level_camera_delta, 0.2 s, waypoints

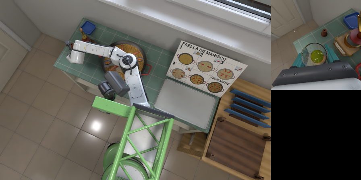R -449 1103 567, -46 75 48, 72 0 69, 58. Base. Camera 2004, 0 96 27, 100 0 0

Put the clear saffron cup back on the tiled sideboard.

R426543499502499495490 B500500500
